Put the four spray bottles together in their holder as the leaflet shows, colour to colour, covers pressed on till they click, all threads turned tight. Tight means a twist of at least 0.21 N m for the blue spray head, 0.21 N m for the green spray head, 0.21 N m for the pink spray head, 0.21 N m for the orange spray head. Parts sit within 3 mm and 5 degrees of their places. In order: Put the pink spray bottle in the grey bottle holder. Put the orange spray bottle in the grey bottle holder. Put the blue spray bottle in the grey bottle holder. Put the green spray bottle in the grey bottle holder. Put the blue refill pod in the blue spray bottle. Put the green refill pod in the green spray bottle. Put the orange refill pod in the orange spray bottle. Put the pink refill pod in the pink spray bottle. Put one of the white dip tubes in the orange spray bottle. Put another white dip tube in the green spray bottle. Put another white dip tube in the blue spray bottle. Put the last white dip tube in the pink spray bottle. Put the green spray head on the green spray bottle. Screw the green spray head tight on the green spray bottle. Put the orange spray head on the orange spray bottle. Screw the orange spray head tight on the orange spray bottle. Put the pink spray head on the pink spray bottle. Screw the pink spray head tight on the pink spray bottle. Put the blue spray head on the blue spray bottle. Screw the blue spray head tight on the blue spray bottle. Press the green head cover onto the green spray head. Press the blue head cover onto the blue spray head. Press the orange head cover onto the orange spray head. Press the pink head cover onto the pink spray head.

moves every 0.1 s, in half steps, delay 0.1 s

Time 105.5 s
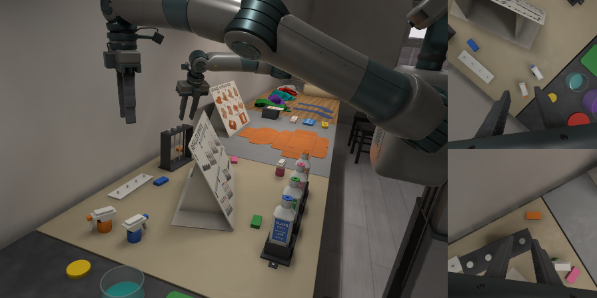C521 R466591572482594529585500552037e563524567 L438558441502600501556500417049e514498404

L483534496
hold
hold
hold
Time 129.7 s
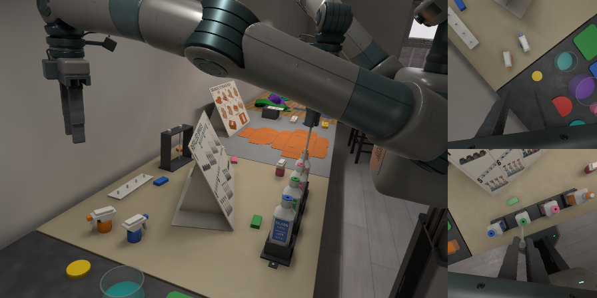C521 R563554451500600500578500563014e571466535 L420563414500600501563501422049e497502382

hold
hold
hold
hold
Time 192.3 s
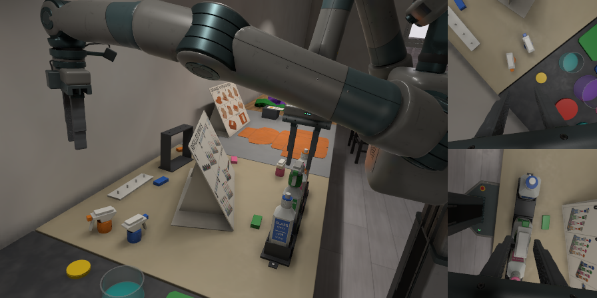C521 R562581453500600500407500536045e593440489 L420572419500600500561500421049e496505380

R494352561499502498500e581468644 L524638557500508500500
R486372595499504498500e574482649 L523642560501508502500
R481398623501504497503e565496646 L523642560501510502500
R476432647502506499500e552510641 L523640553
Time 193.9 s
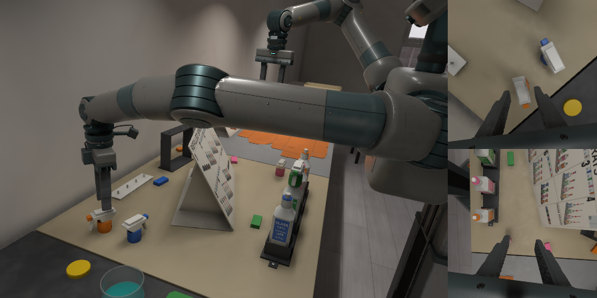C521 R545554537500600499410501544051e620474580 L426619435500600500554500416049e493527386

R487552577e496576547
R494544537e488554529
hold
hold
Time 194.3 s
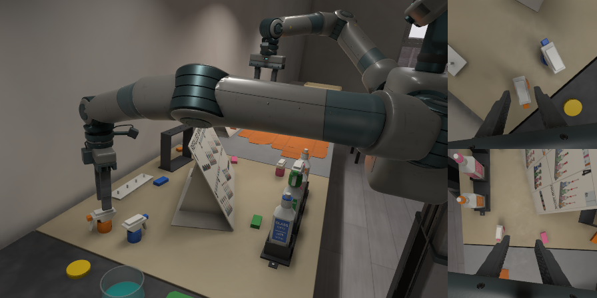C521 R543561550501600499411501545051e620484586 L426619435500600500554500416049e493527386

R502502499
hold
hold
hold
hold
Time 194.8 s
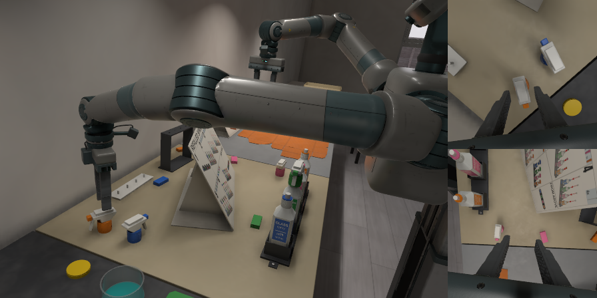C521 R543562550500600499411501545051e620484586 L426619435500600500554500416049e493527386

R500498496 L499500498
hold
hold
L501498497
R501498497
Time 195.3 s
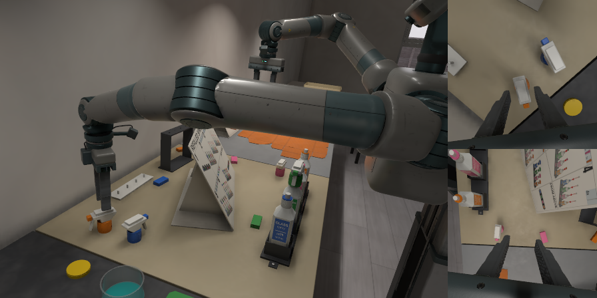C521 R543562550500600499411501545051e620484586 L425619435500600500554500416049e493527387

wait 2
L502522499501492502500
L502546499501486502500
L502564499500480500500
L502566499500480500500
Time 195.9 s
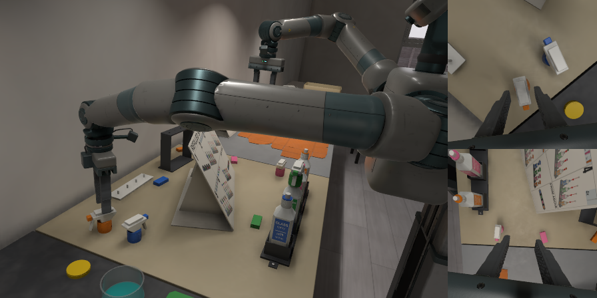C521 R543562550500600499411501545051e619484586 L425624435500600500559500419049e492530387

L502546499
L502526499
L502508499501496502500
hold
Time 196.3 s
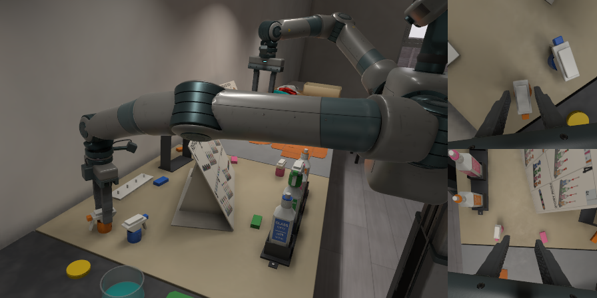C521 R543562550500600499411501545051e619484586 L425630435500600500564500423049e492534389

hold
L504498498500500500460
L504498498500500500460
L504498498500500500460
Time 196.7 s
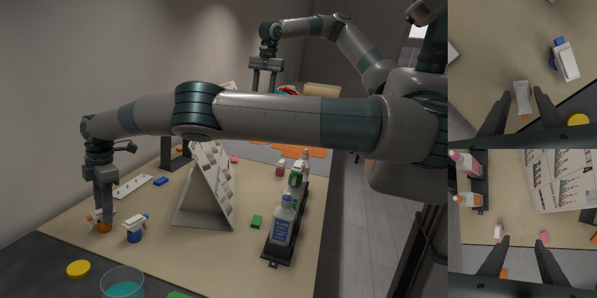C521 R543562550500600499411501545051e619484586 L425630435500600500564500423027e492534389

L504498498500500500490
L503498497500500500490
L501498497500500500490
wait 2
L504498498
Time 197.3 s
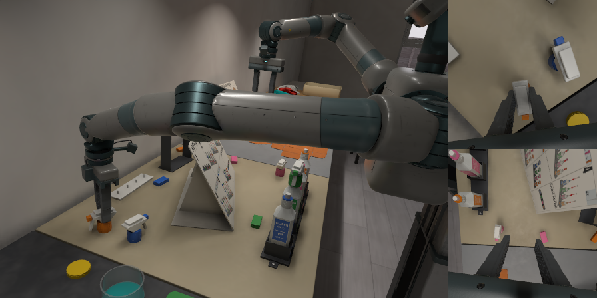C521 R543562550500600499411501545051e619484586 L425630435500600500564500423027e492535389

hold
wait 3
L506466498
L512432497500504500500
L531396491501514502500
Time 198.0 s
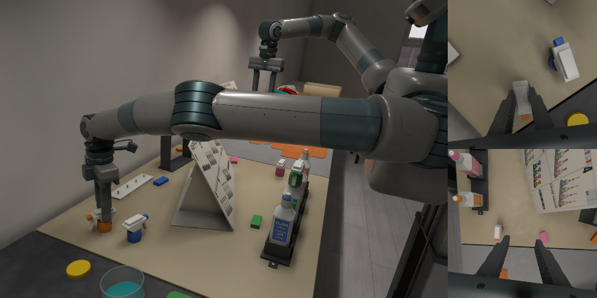C521 R543562550500600499411501545051e619484586 L425627435500600500564500423027e492532388

L559378486503528501500e510394426
L590374477505542502500
L614378471505554502500
L630384468507560501500
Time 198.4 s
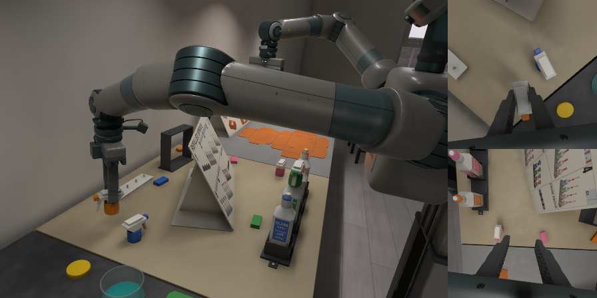C521 R543562550500600499411501545051e619484586 L436609432498600502549503413027e495514373

L638388467507564501500
L641390468509566501500
L644392471509568501500
L648394476508570499500e551448400
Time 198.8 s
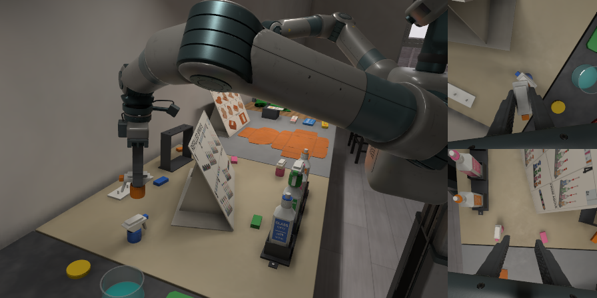C521 R543562549500600499411501545051e619484586 L456592428497600507517507402027e502502353

L652398483508574499500
L657404496510578498500
L660410508509582496500
L664420523510586493500
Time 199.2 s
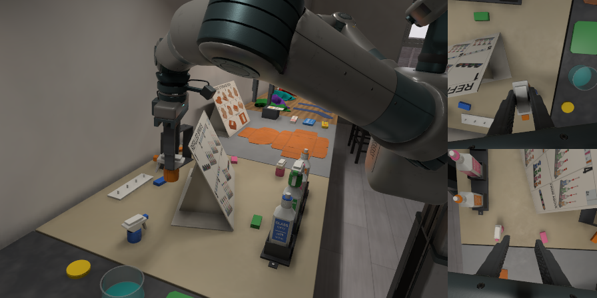C521 R543562549500600499411501545051e619484586 L480577426501599512478512403027e509496340

L665430536510590493500e514478492
L668444552510592493500
L667454566509594492500
L666466577509594490500
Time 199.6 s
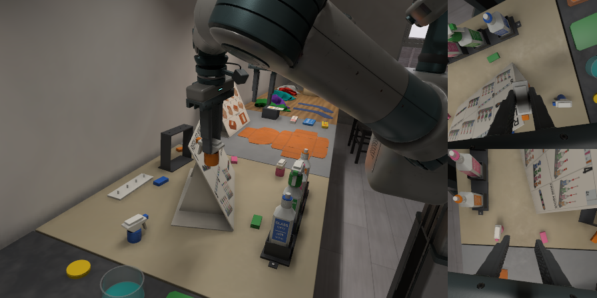C521 R543562549500600499411501545051e619484586 L504568433509599514437517425027e511492340

L661478588508594488500e466486599
L656488596508592488500e461490623
L654494602508592488500e462492645
L652498607505592487500e461500664
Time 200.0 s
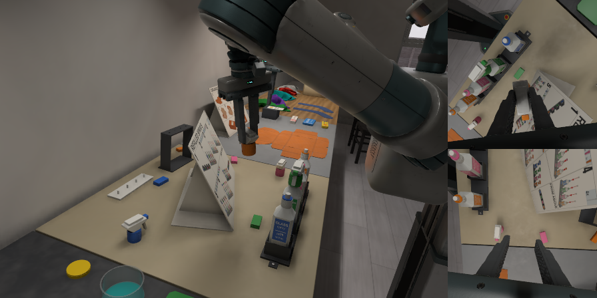C521 R543562549500600500411501545051e619484586 L528565447521597510410523464027e506489356

L650500608505590487500e468506681
L648502607503590486500e477512695
L647506605503588486500e489520703
L637524596501584487500e499534701
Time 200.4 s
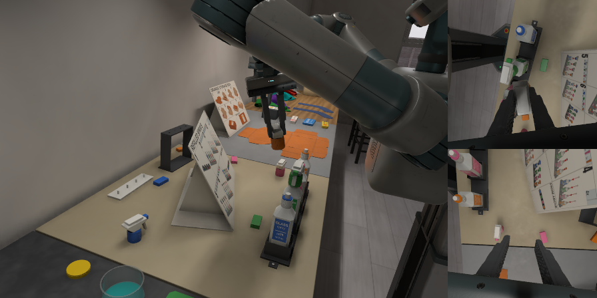C521 R543562550500600500411501545051e619484586 L550566463529596499405529509027e502489385

L621548585499574487500e504550688
L589566560501554491500
L554572536501534493500
L527558512
